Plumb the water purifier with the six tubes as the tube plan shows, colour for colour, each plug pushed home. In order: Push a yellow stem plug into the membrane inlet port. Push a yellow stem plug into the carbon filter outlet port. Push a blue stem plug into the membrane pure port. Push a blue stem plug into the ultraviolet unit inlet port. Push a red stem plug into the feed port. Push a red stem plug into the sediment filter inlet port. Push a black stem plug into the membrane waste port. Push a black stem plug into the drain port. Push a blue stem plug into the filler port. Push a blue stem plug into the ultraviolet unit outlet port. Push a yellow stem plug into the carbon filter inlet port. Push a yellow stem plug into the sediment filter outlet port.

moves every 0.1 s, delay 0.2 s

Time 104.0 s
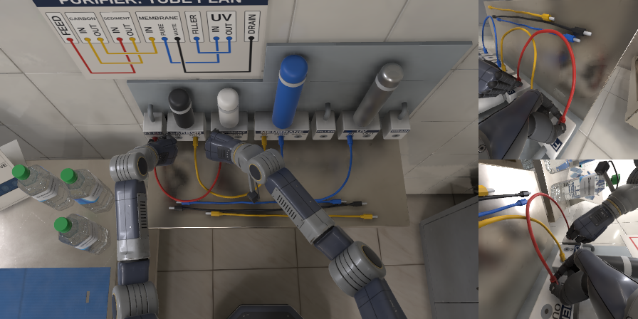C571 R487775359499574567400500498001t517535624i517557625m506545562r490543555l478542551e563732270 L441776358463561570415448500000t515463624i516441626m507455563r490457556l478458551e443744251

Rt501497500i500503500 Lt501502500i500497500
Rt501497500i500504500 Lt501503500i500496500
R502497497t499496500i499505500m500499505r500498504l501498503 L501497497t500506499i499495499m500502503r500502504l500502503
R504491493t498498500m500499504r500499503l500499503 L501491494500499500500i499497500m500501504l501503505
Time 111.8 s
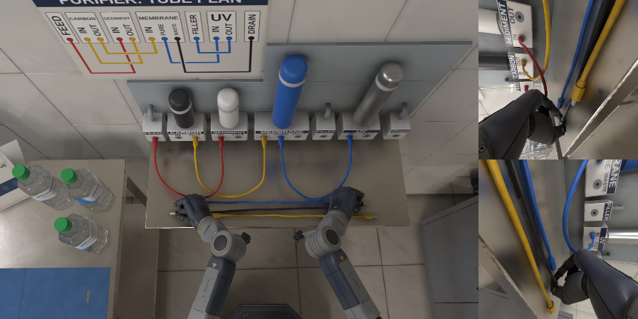C571 R583798320571570508492496600001t513534625i516557626m507544570r491540562l479539556e585765220 L458797313429570500504505400001t514466625i518443626m506457569r490460561l479460555e469766213

Rt503518494i500481493m500500497r499500497l500501498 Lt503475490i502525489m500500497l500499498
Rt503517494i502482493r499500499l500500499 Lt505471488i503528486
Rt503510497i502491496m500500502r500500502l500500502 Lt506470487i504530485m500499498r500499499
Rt502500499i500501498m500498505r500501505l500500503 Ll500499499
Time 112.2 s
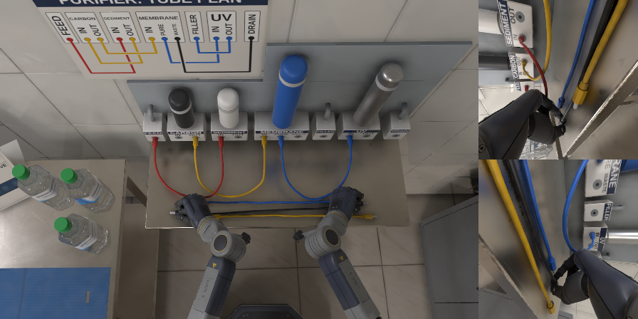C571 R583798320571570508492496600001t513534625i516557626m507544566r490540559l479540554e585765221 L458797313429570501504505400000t512465625i518443626m506457565r490459558l479459553e469766213

Rt502497500i499506499m500500507r500500506l500499503 Lt506476491i505523490m500499499r499499499
Rt502496500i499506500l500500502 Lt505484495i503515494m500499499r499499499l500499499
Ri499505500m499501504l500500502
Rt501497500r500500502 Lr500499499
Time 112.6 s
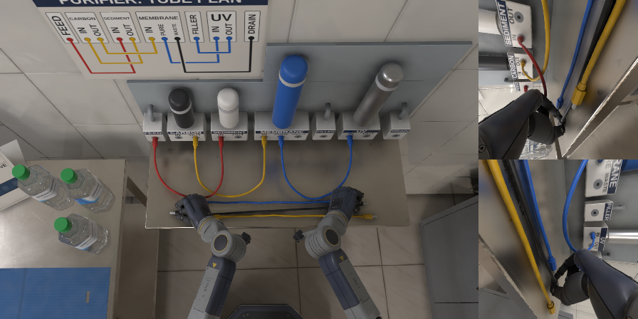C571 R583798320571570508492496600003t514533624i516560625m507543570r490540563l478539556e585765220 L458798313429570500504504400001t512465625i516443626m506456563r490458557l478458551e469766213

Ri500501500l501500502
Rt501498500 Lt504481494i502519493
Lt504478492i503521491
Ri500499500l500500501 Lt504479493i503520492
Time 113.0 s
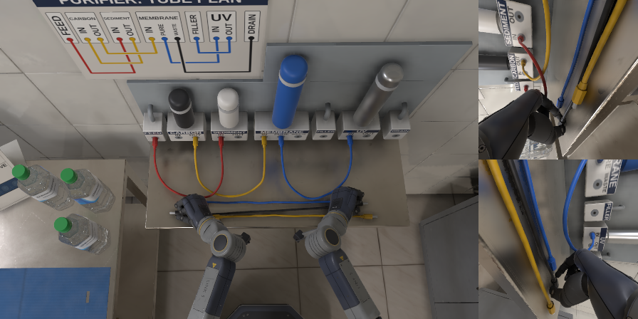C571 R583798320571570508492496600008t515530624i515564625m506544574r490540565l478539558e585765220 L458798313429570500504504400002t513465625i517443626m506455562r490457556l478458551e469766213

Lt504484495i503516494
hold
hold
Rt501504500i500496500
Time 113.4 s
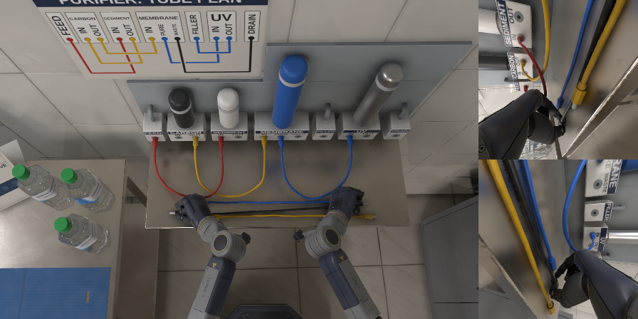C571 R583798320571570508492496600009t515530624i516563625m506544574r490540566l479539559e585765220 L458798313429570500504504400002t512466625i516443626m507455562r490457556l478458551e469766213

hold
Ri500496500
Rt500504500i500495500
Rt500504500
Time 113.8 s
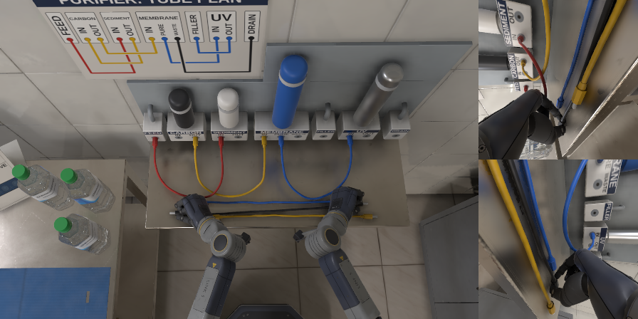C571 R583798320571570508492496600005t515532624i516560625m506544574r490540566l479539559e585765220 L458798313429570500504504400002t513466625i516443626m507455562r490457556l478458551e469766213

Rt501504499i501495499
Rt502516495i503484494m500500498r500501498l500500498
Rt502519494i503481493m501500497r500500497l501500497
Rt502515496i502486495
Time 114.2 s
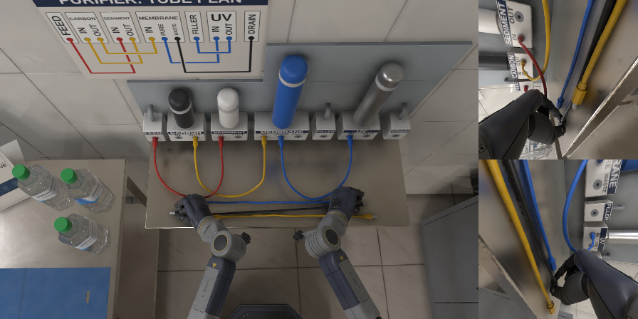C571 R583798320571570508492496600003t514533625i516558626m506544574r490540566l479539559e585765220 L458798313429570500504504400002t513466625i516443626m507455562r490457556l478458551e469766213

Rm500500497r500500497l501501497
Rm500500497r500500497
Ri503486495m500500497l500500498
Rm500500497r500500497l500500498
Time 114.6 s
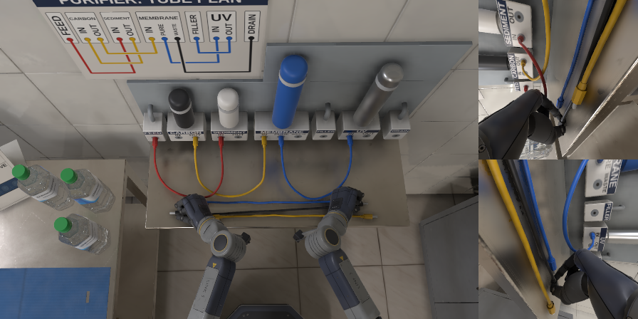C571 R583798320571570508492496600002t514534625i516558626m506544571r490540562l479540556e585765220 L458798313429570500504504400002t513466625i516443626m507455562r490457556l478458551e469766213

R500494498 L500493498
R500481495t502516495i502484494m500500497r500501497l500501498 L500481497e496500502
R501469488t502514495i501485494m500500497r500501497l500501498 L501469494500501500500
R503464477m500500497 L502464488
